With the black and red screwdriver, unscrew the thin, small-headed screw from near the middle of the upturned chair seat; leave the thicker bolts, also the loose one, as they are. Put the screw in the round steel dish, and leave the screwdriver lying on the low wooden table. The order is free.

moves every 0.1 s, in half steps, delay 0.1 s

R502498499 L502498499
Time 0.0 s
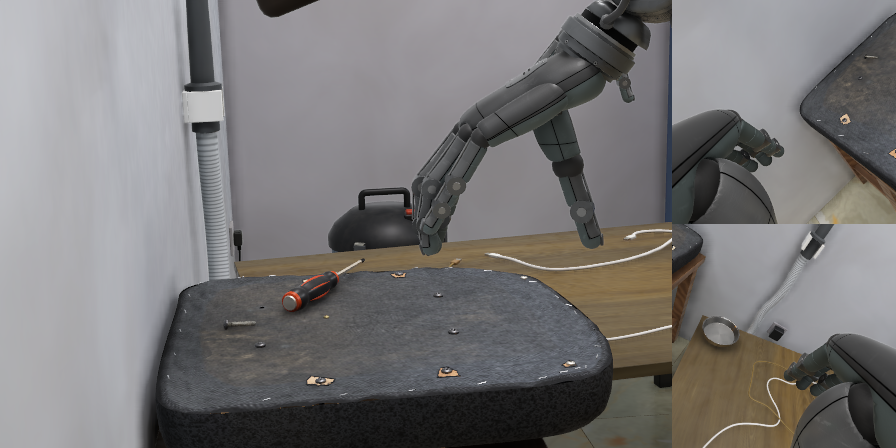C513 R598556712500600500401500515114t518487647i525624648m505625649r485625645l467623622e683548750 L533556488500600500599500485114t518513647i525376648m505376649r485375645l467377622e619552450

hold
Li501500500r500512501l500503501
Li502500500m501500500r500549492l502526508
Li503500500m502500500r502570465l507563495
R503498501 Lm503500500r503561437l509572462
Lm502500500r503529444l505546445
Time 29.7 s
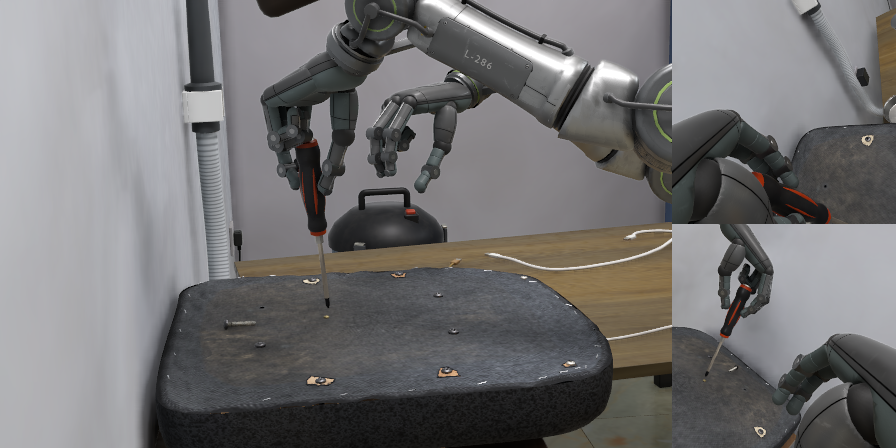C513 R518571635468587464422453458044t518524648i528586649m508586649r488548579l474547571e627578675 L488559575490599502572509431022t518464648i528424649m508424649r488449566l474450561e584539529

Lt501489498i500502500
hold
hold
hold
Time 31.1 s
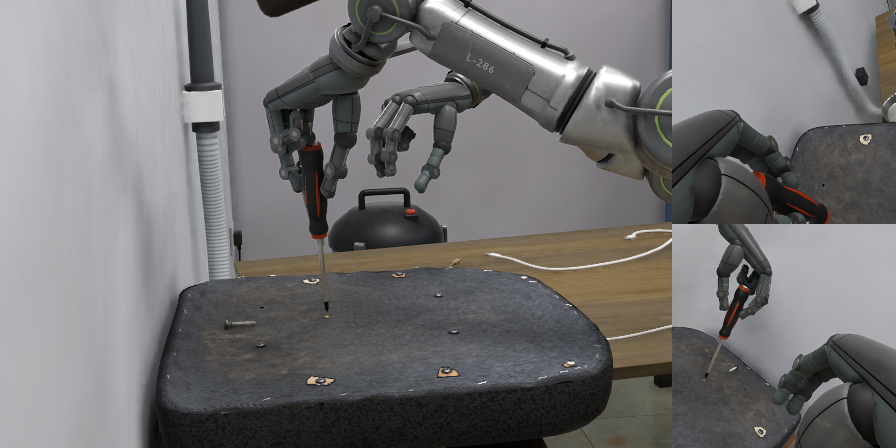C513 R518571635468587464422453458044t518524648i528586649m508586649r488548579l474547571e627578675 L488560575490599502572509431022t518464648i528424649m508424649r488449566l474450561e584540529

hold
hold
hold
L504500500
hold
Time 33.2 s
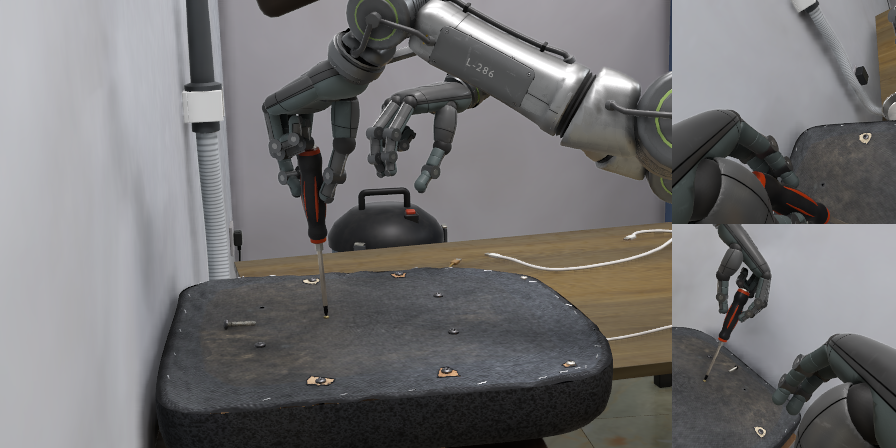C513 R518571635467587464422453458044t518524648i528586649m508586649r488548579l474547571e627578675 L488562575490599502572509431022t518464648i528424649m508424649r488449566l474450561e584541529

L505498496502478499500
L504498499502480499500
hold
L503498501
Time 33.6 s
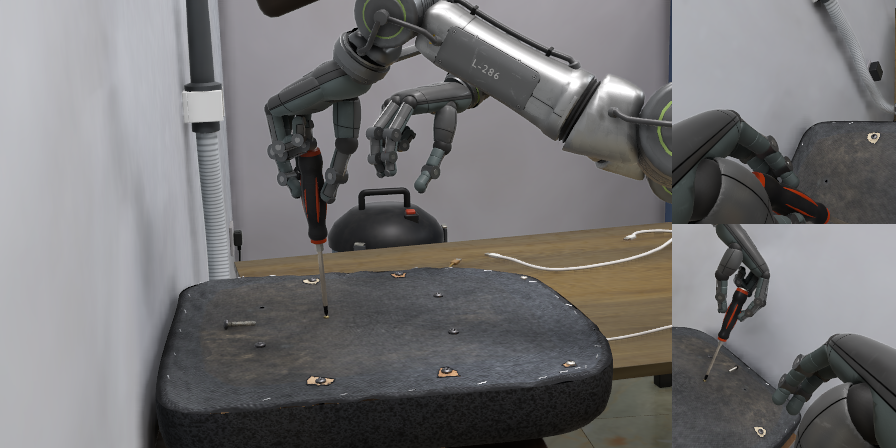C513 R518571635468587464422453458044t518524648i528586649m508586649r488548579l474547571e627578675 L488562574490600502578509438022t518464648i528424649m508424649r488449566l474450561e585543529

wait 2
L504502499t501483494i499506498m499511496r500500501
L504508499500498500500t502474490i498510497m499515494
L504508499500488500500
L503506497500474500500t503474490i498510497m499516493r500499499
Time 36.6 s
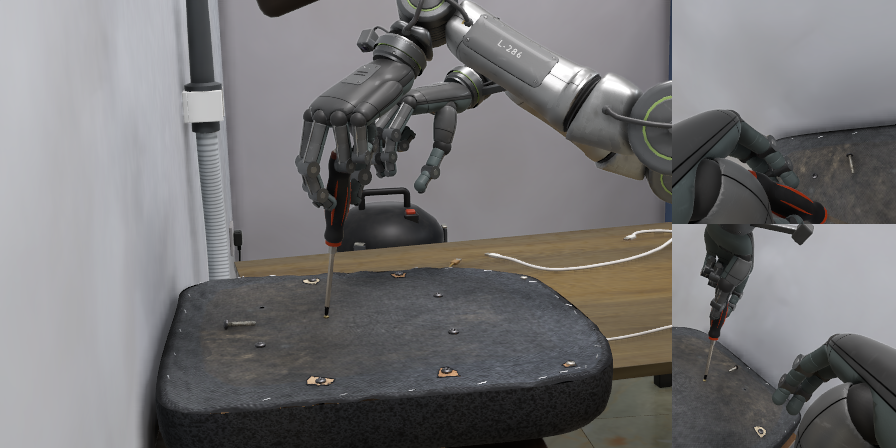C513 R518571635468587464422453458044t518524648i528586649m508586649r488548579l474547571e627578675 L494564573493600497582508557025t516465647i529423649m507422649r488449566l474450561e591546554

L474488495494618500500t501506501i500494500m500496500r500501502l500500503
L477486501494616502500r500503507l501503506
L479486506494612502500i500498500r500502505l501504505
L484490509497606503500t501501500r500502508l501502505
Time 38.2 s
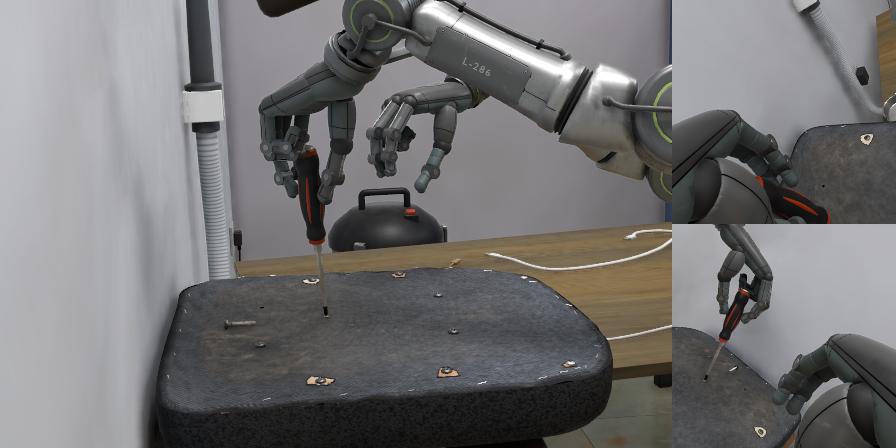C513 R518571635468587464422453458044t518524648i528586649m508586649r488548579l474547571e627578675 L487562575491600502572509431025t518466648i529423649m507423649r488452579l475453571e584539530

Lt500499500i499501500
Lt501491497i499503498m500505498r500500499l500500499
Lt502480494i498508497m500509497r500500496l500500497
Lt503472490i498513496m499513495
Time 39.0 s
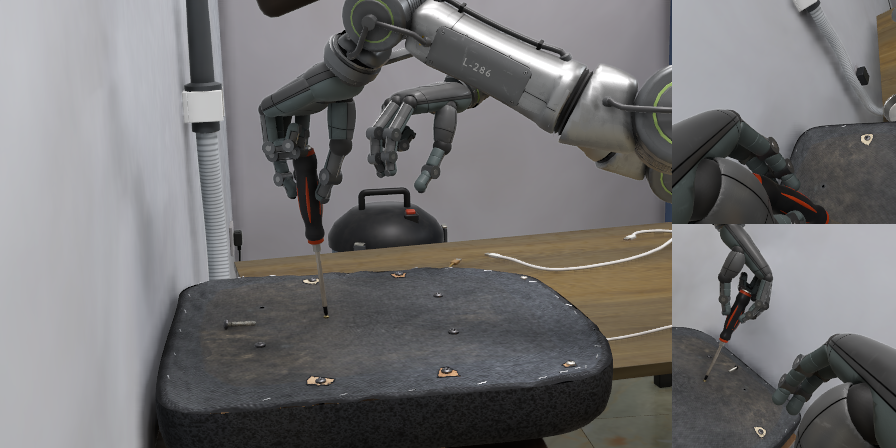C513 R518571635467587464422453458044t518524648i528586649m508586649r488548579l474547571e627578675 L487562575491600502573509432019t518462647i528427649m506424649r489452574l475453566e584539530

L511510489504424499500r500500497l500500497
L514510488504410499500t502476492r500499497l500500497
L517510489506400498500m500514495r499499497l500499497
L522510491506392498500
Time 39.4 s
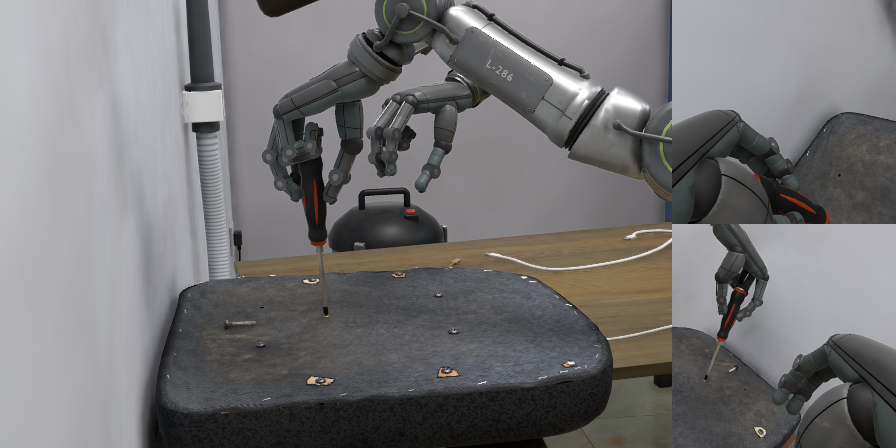C513 R518571635467587464422453458044t518524648i528586649m508586649r488548579l474547571e627578675 L489562574491600501595509470019t517462647i528428649m507423649r489452570l475452563e587548533

L527512493506386498500r499499497
L531512496504382500500
L533512502504380500500
L531510507503388501500t505476492r500498499l500499499
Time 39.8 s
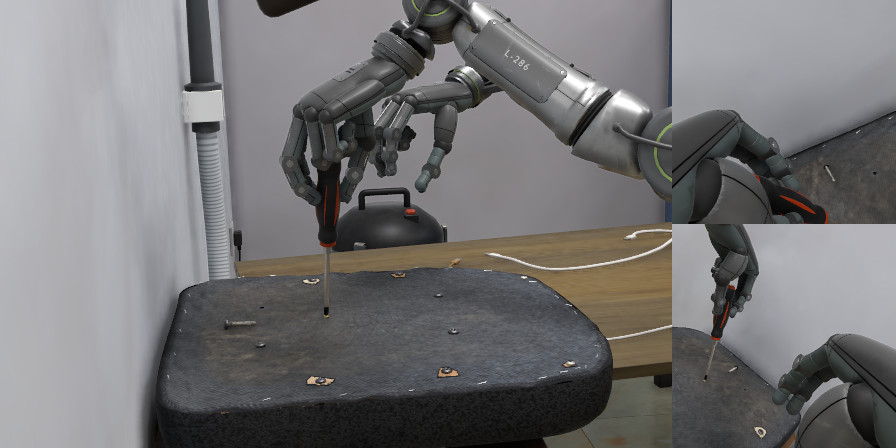C513 R518571635467587464422453458044t518524648i528586649m508586649r488548579l474547571e627578675 L493563572491600500593509536019t516462647i528428649m507423649r488451568l474451561e590551545

L525510509500412500500
L517510510498436501500
L513510510497452499500
L510510509499458498500
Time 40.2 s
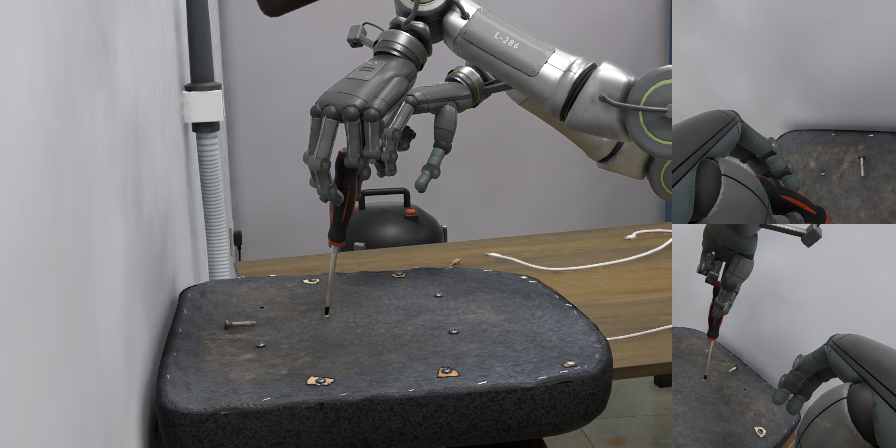C513 R518571635467587464422453458044t518524648i528586649m508586649r488548579l474547571e627578675 L496563574490599496564509577019t516462647i529428649m507423649r488449567l474450560e591542557

L512510508499458498500
L511510506500460500500
L510510504500472500500
hold
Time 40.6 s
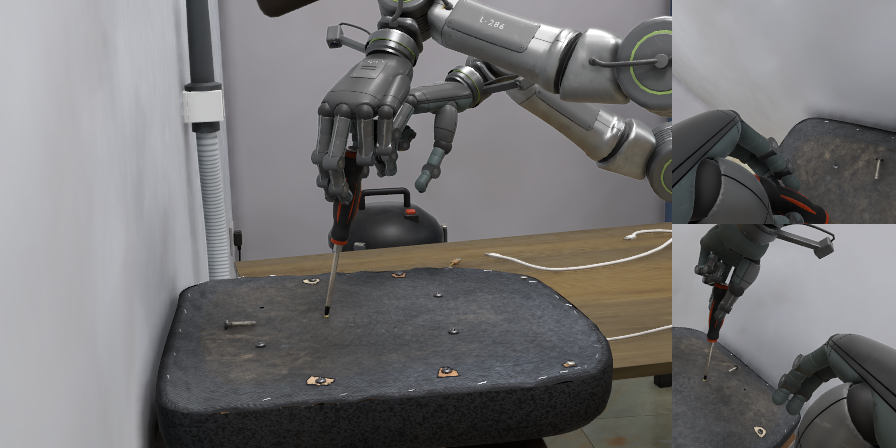C513 R518571635467587464422453458044t518524648i528586649m508586649r488548579l474547571e627578675 L497563576491599494544509590019t516462647i529428649m507423649r488449567l474450560e590530563

L507510497501494497500
hold
hold
L505510496
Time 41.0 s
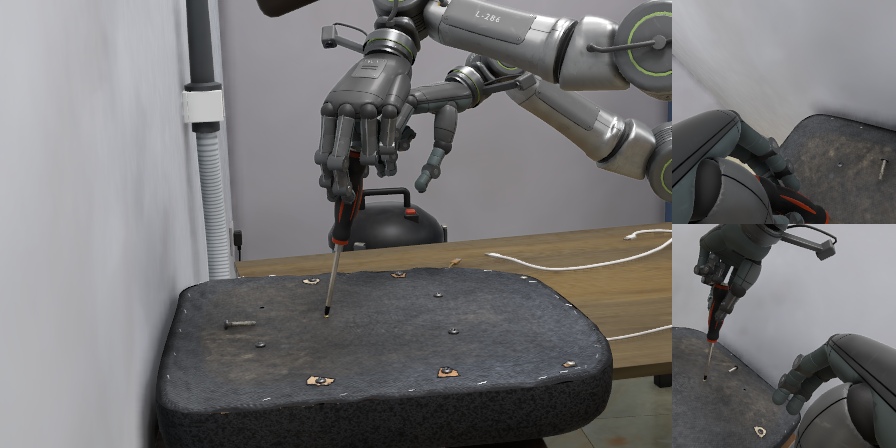C513 R518571635467587464422453458044t518524648i528586649m508586649r488548579l474547571e627578675 L498563576491599494540509591019t517462647i529428649m508423649r488449567l474450560e590525565

hold
hold
L502510495499514498500t504481495i498508498m499511496
L501510491499526498500t501494499i499503500m500504499
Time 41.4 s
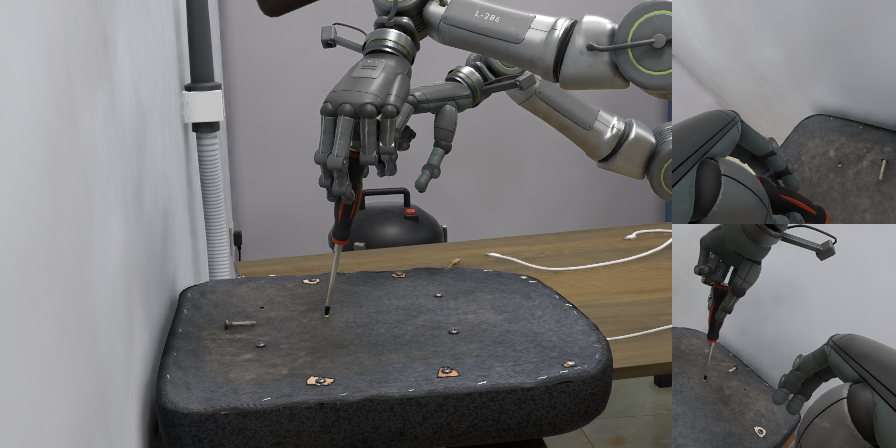C513 R518571635467587464422453458044t518524648i528586649m508586649r488548579l474547571e627578675 L497563576491599494540509591019t517462647i529428649m507423649r488449567l474450560e590525565

L499510487499536498500t500501500i500499500m501500500
L497510486499540498500m500499500
L497508486499542498500t500501500m500499500
L497504486499542498500i500499500m500499500
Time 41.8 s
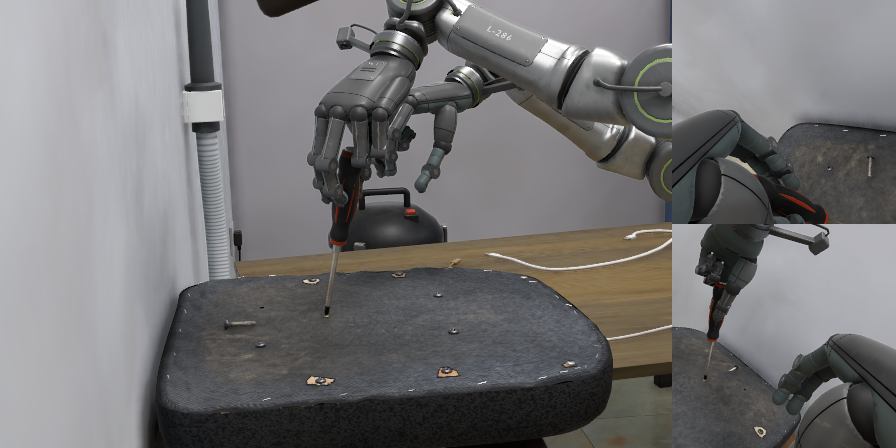C513 R518571635468587464422453458044t518524648i528586649m508586649r488548579l474547571e627578675 L497564575491599495559509581023t517464648i529426649m508422649r488449567l474450560e590537560

L492500486499556496500t500503500i500498500m500497500
L482498488497580497500t500506500i500493500m500495500r500502503l501502502
L477494490496602495500t501506500i499493500m500496500r500501505l500502503
L474490493495614498500t501503500m500499500r500504506l501502507
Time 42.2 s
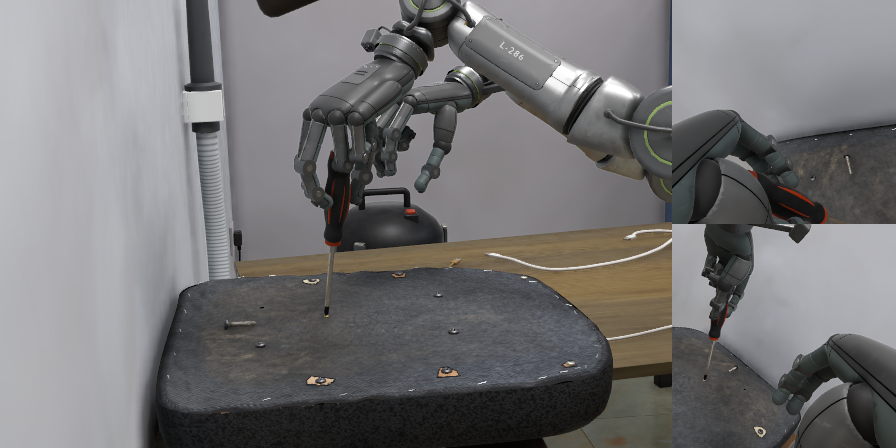C513 R518571635467587464422453458044t518524648i528586649m508586649r488548579l474547571e627578675 L494564573492600497584509553031t517468648i529421649m508418649r488450568l474451561e591547553

L476488499496618500500i500499500r500501507l500501505
L478488505494614502500
L481488507496608501500i500501500r500499504l500500502
L486492508497600503500r500500503l501500502
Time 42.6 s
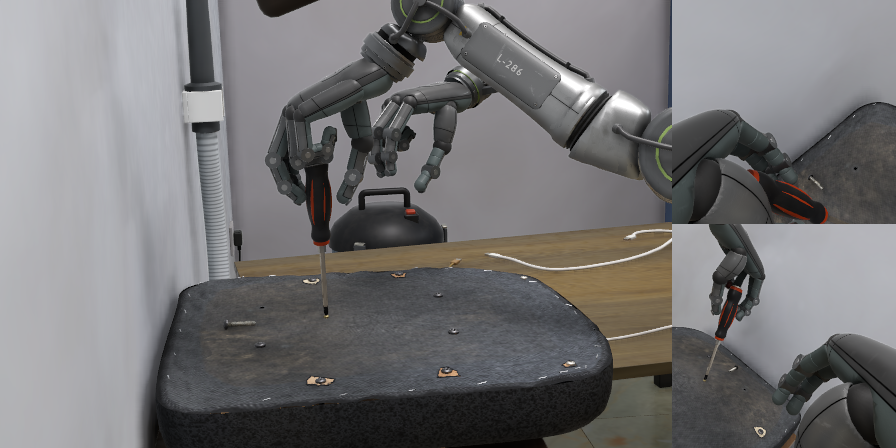C513 R518571635467587464422453458044t518524648i528586649m508586649r488548579l474547571e627578675 L490563573492600498599508486034t517470648i529418649m508418649r488452576l474453567e589550539

L489492509499594503500
L493494509500586504500l500500502
L496494506501558504500l500500502
hold
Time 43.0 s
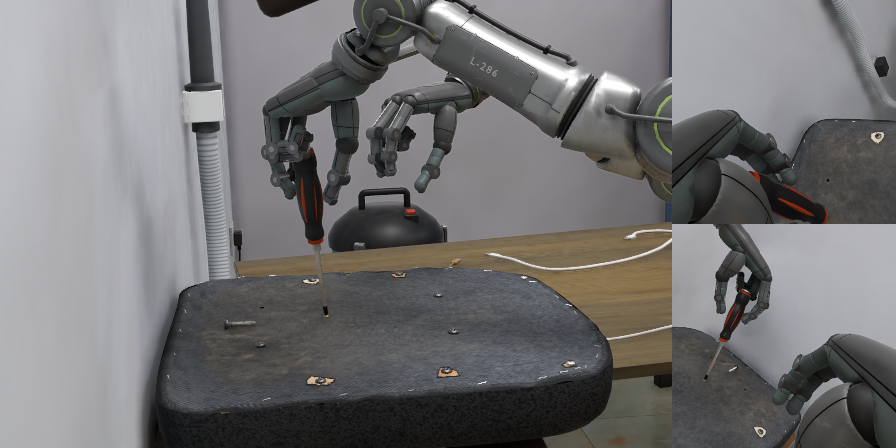C513 R518571635467587464422453458044t518524648i528586649m508586649r488548579l474547571e627578675 L487562575491600501577508436034t517470648i528419649m508418649r488452578l474453569e585542531

Ll501501501
L503496501500502500500
hold
hold
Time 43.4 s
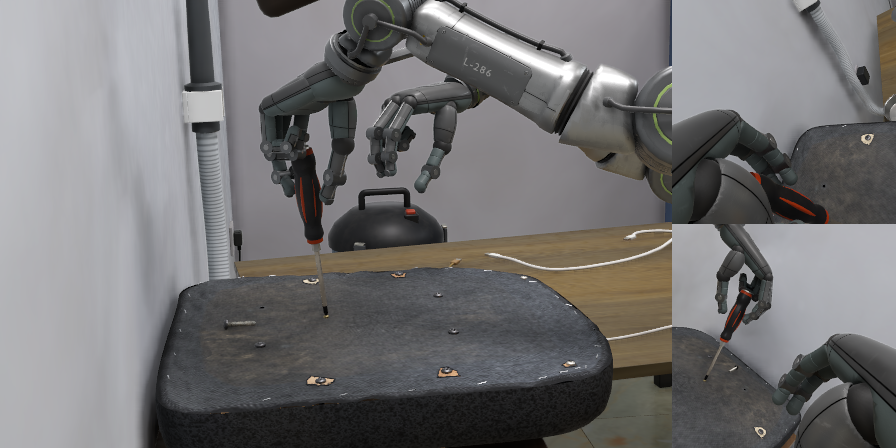C513 R518571635468587464422453458044t518524648i528586649m508586649r488548579l474547571e627578675 L487562575490599502572509431034t517470648i528419649m508418649r488452578l475454571e584539530

Lt500499500i500502500m500502500
Lt500496500i500505500m500505500
Lt500492500i500508500m500509500
Lt500490500i500505500m500505500
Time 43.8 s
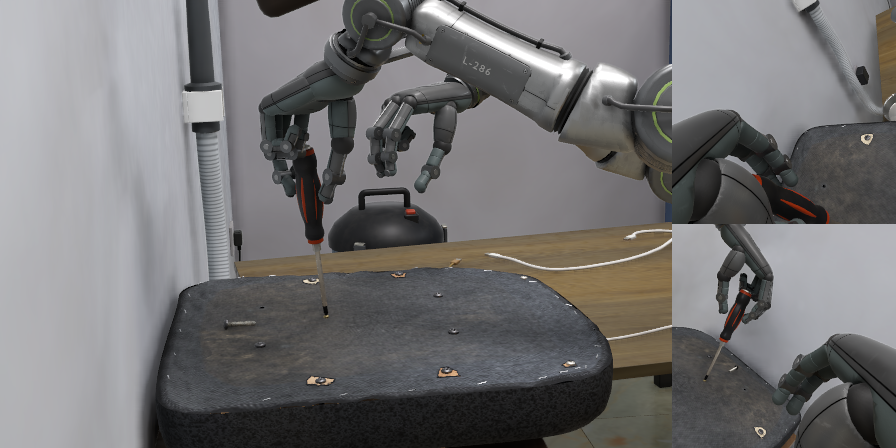C513 R518571635468587464422453458044t518524648i528586649m508586649r488548579l474547571e627578675 L487562576490600502572508431029t518468648i528422649m508421649r488452578l475454571e584539530

Lt500501500i500505500m500500499
Lt501496498i500502499m500504498
Lt502486496i499507498m499510497r500500497l500499498
Lt503476493i498510497m499513496l501500497
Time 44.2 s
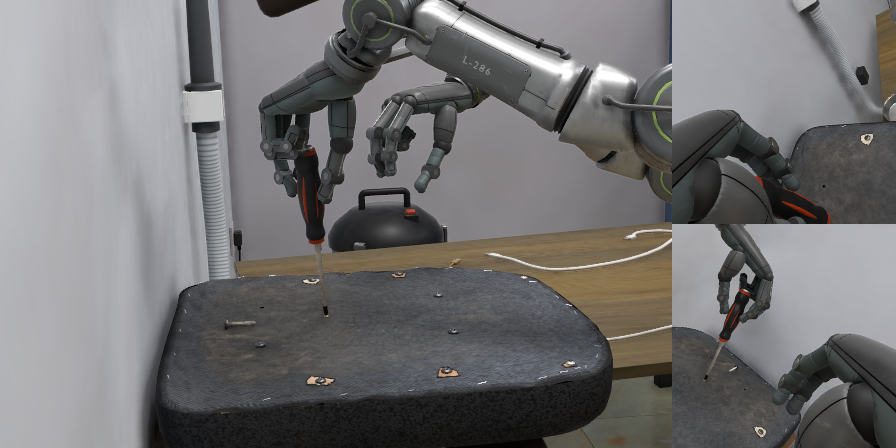C513 R518571635467587464422453458044t518524648i528586649m508586649r488548579l474547571e627578675 L487562576490600502572508431024t518467648i528426649m508423649r488452578l475454571e584539530

L504498499t502481495i499507498m500509497r500500496
L504500499i499508497m500509496r500500497l501499497
L504504499500494500500r500500497l501499497
L507506495502468499500r500500497
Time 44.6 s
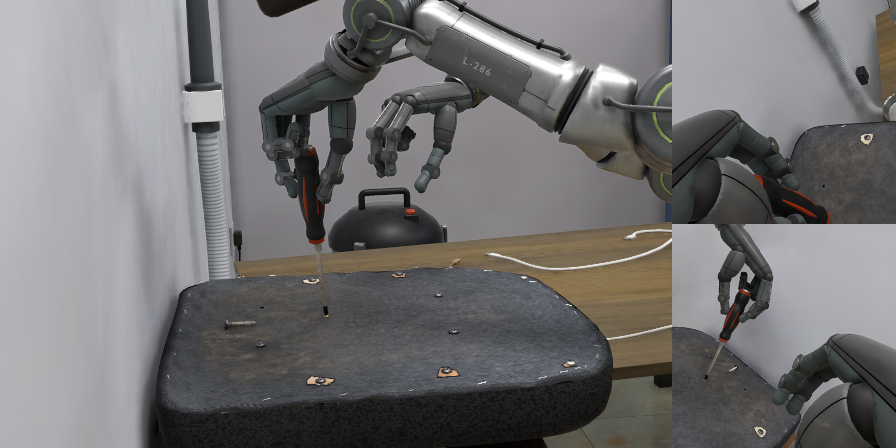C513 R518571635467587464422453458044t518524648i528586649m508586649r488548579l474547571e627578675 L487562575490600502572508431022t518465648i529427649m507424649r488452574l475453567e584539530

L510508492504442499500t502480494i498509497m500510496r500499497l500500497
L511510491506420498500t502478493i498510497m500511496r500499497
L515510490506408498500t504476492i498511497m500513495r500499497l500500497
L519510488506398498500t506474492r499499497l500499498
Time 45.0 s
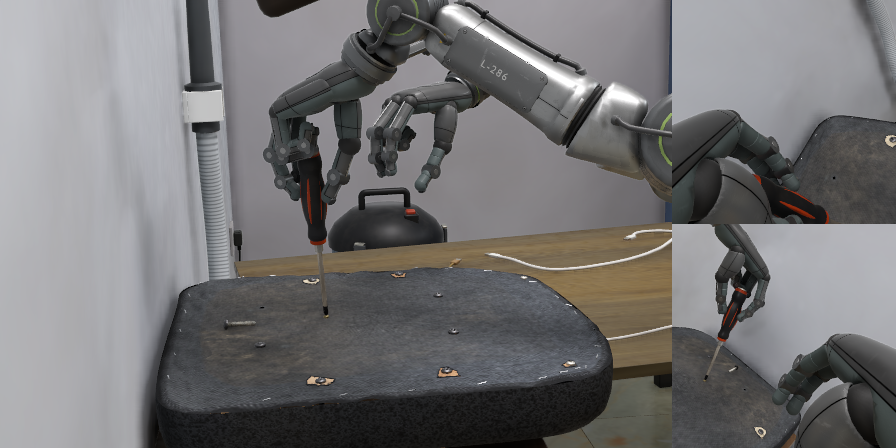C513 R518571635467587464422453458044t518524648i528586649m508586649r488548579l474547571e627578675 L488562574491600501591509459021t514464647i529428648m508424649r489451570l475452564e586546532

L524510490506390498500m499514495l500499498
L527510493506384498500t508474492r499499498
L530510501504382500500
L532510504503382501500t509474491i497511496r500498499l500499499
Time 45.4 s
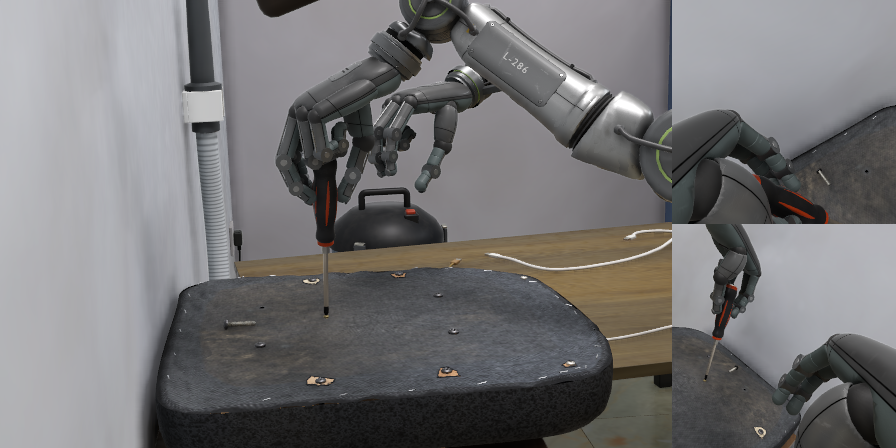C513 R518571635467587464422453458044t518524648i528586649m508586649r488548579l474547571e627578675 L492563572491600500597508523020t514464647i529428649m508424649r488451568l474451561e590551542

L530510510503394501500
L523510510501418502500
L516510509498440501500
L512510508497452499500
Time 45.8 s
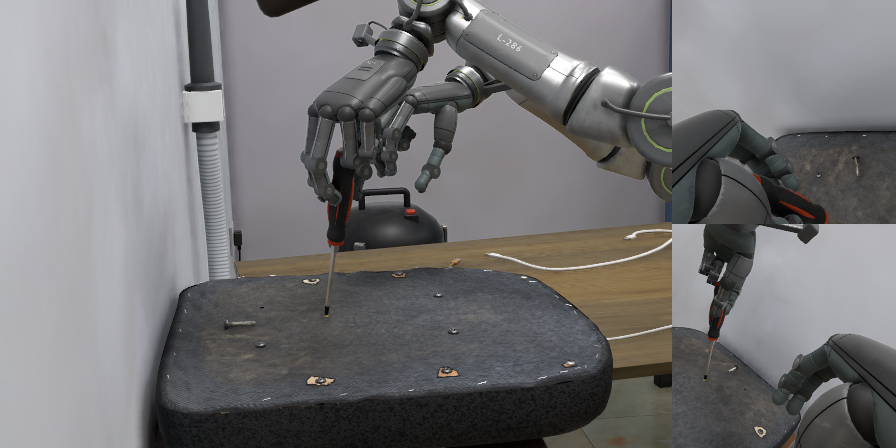C513 R518571635467587464422453458044t518524648i528586649m508586649r488548579l474547571e627578675 L496563574490599497568509573020t515464647i528427649m507424649r488449567l474450561e591544555

L510508509499456498500
L510508509500458500500
L511510506500462500500t509475491
L510510503500474500500
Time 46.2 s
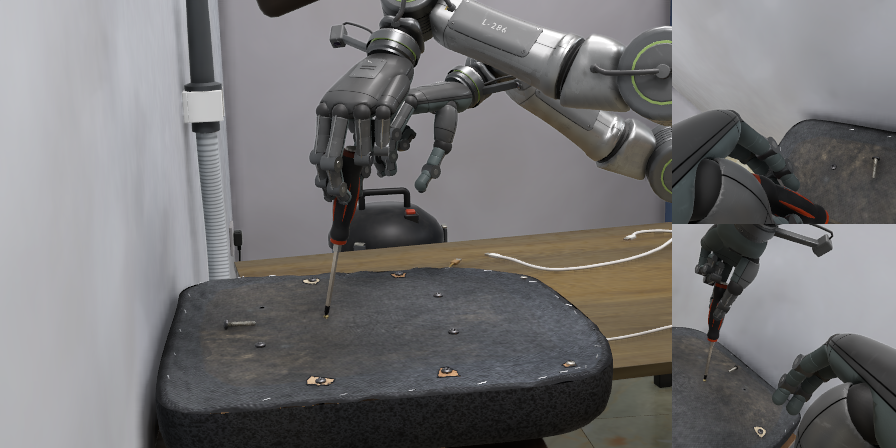C513 R518571635467587464422453458044t518524648i528586649m508586649r488548579l474547571e627578675 L497563575491599495547509588020t515464647i528427649m507424649r488449567l474450561e590532562

hold
hold
hold
L501508493501514497500t508477493i498512496m499512495
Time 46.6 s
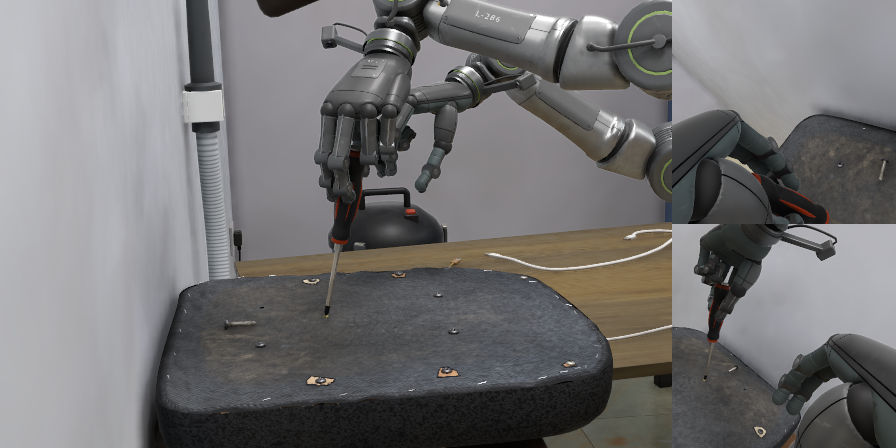C513 R518571635467587464422453458044t518524648i528586649m508586649r488548579l474547571e627578675 L498563576491599494540509591020t516464647i528427649m507424649r488449567l474450561e590525565

L501508491501526497500t504490498i499505499m500506498
L498508486499536498500t499500500i499500500m501500500
L497508486499540498500t499500500i500499500m501499500
L497508486499540498500t500500499m500499500
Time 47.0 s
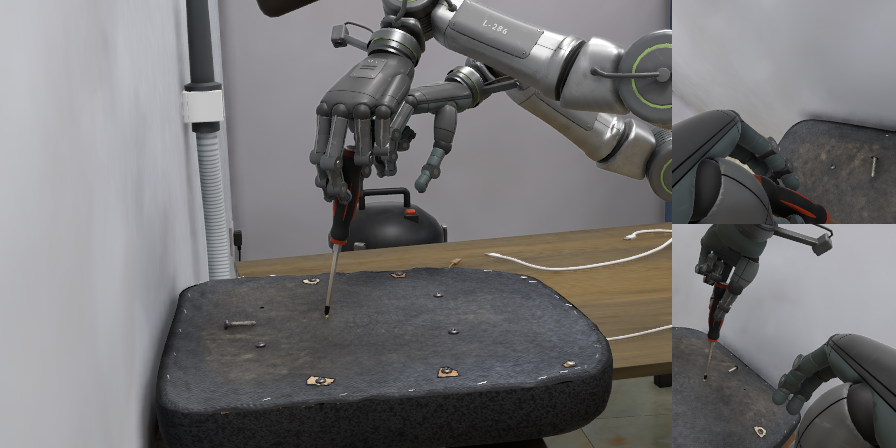C513 R518571635467587464422453458044t518524648i528586649m508586649r488548579l474547571e627578675 L497563575491600495554509584023t516465648i528426649m508424649r488449567l474450561e590533562

L495504487499540498500t500500499i500499500m500499500
L491498489497556499500t500501500i500498500m500497500
L482494488497580499500t500505500i500495500m500494500r500501502l500501502
L477492490497602497500t501505501i500494500m500496500r500502505
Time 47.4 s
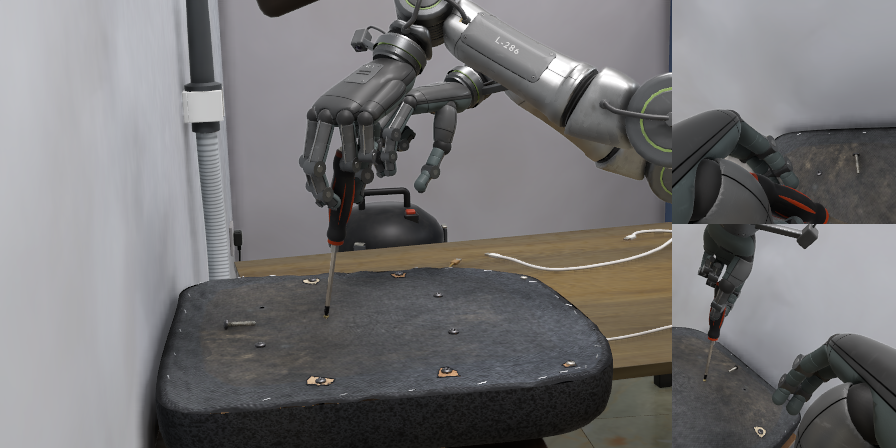C513 R518571635467587464422453458044t518524648i528586649m508586649r488548579l474547571e627578675 L495564573492600496576508565027t516467647i528423649m508422649r488449567l474450561e591544556

L473490492495614498500r500501504l501502506
L476488499494618500500t501501501i500498500r500502507l501501504
L478490505494614502500t501499500l501503504
L481488507496608501500t501499500r500501506l501502504
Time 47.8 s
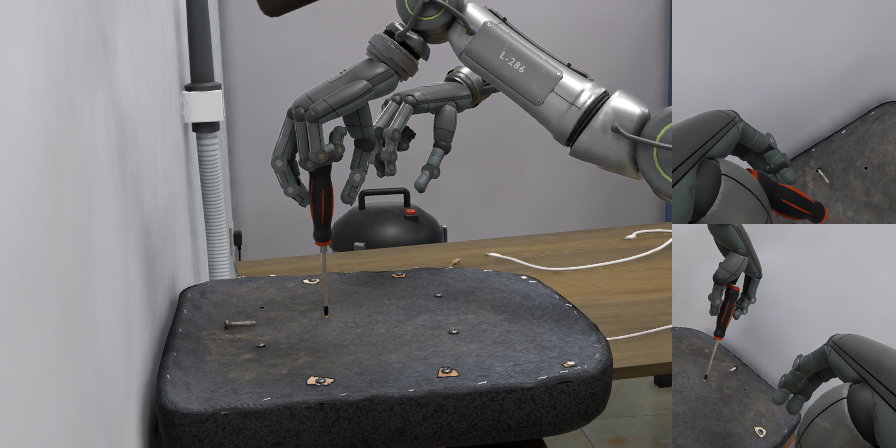C513 R518571635468587464422453458044t518524648i528586649m508586649r488548579l474547571e627578675 L490563573492600498600508503035t517471648i528418649m508418649r488452574l474453566e590550543

L487492510499600503500r500500503
L489492511499594503500r500500502
L493494509500584504500r500500501l500499501
L496494506501558502500l500499501
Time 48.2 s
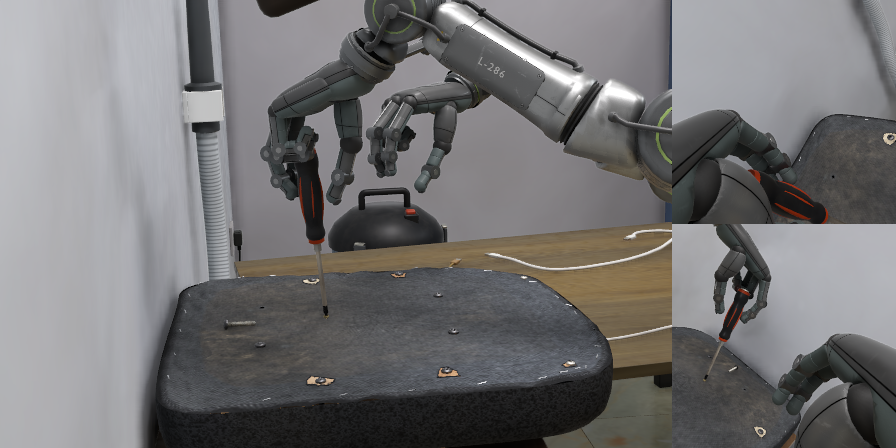C513 R518571635467587464422453458044t518524648i528586649m508586649r488548579l474547571e627578675 L488562575491600500584508446034t518470648i528418649m508418649r488452578l475455569e586545532

L501494502503530501500l500499501
L503496501
hold
hold
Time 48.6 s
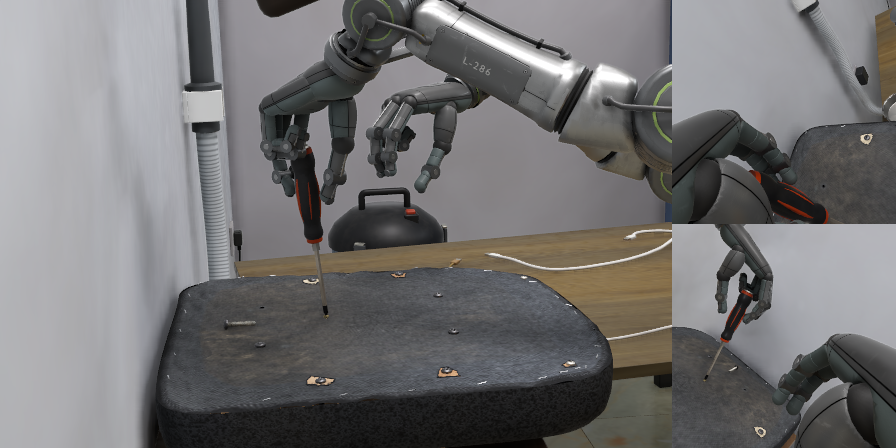C513 R518571635467587464422453458044t518524648i528586649m508586649r488548579l474547571e627578675 L487562575490600502571509431034t518470648i528418649m508418649r488452578l474454570e584539530

Lt500498500i500501500m500502500
Lt500495500i500505500m500506500
Lt500492500i500508500m500509500
Lt500496500i500510500m500506500
Lt500501500i500505500m500501500
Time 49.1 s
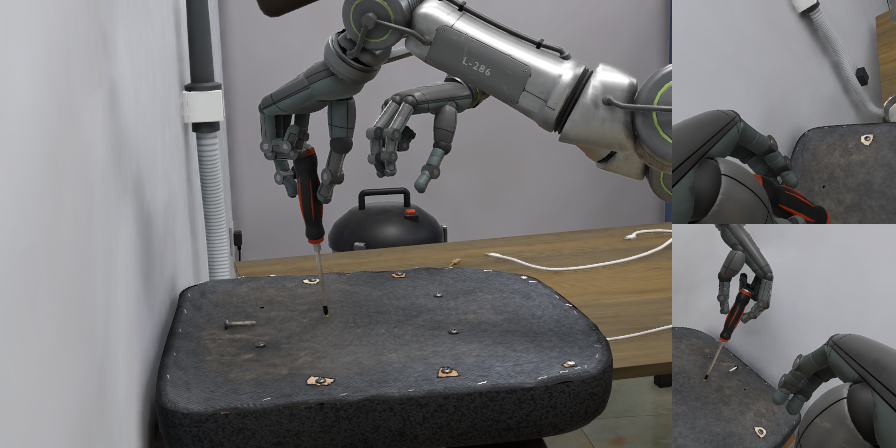C513 R518571635468587464422453458044t518524648i528586649m508586649r488548579l474547571e627578675 L487562575490599503572509431024t518466648i528424649m508424650r488452578l474453571e584539530

Lt500499500i500499500m500502499
Lt501488497i499502499m500506498r500500499l500500499
Lt502477493i498508497m499511496r500500496l501500497
Lt503472490i498512496m499514494
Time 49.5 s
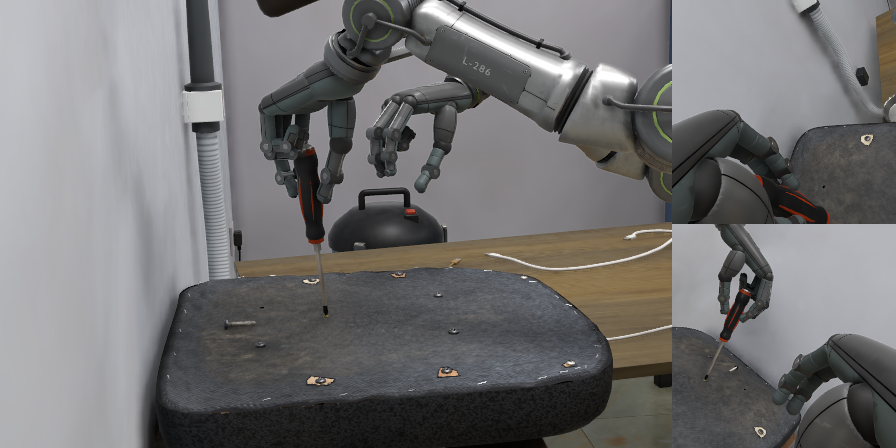C513 R518571635468587464422453458044t518524648i528586649m508586649r488548579l474547571e627578675 L487562575490600503572509431022t518465648i528426649m508424650r488452578l474453570e584539530

L504500500t502474491r500500496l501499497
L504502499500494500500t501482495i499508498m500512496r500500497l501499497
L507506495500468500500t501483495m500511496r500500497l501499497
L510508492502440499500r500500497l500499497
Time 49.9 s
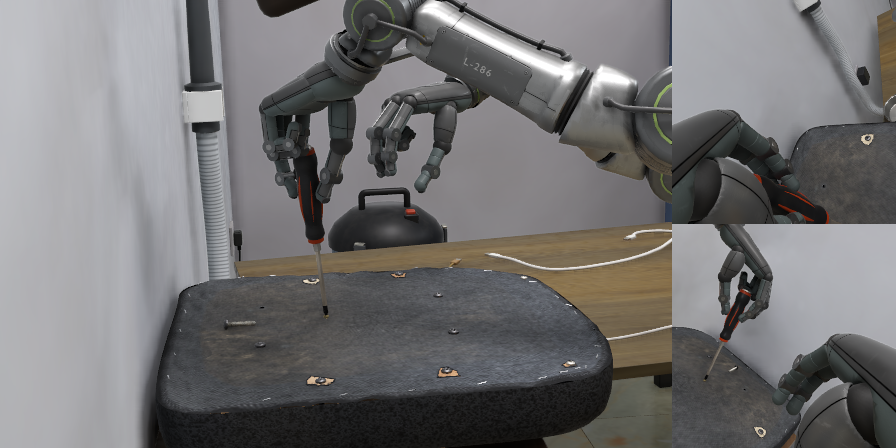C513 R518571635467587464422453458044t518524648i528586649m508586649r488548579l474547571e627578675 L487562575490600502573509432019t518463648i528428649m507425650r488452573l475453566e584539530

L513510490504420499500t502480494i499508497m499512495r500499497l500500497
L514510488506408498500t503477493i499509497m499514495r500499497l500500497
L517510489506400498500t505474491i498509497m499515494r500499497l500499497
L522510491506392498500r500499497
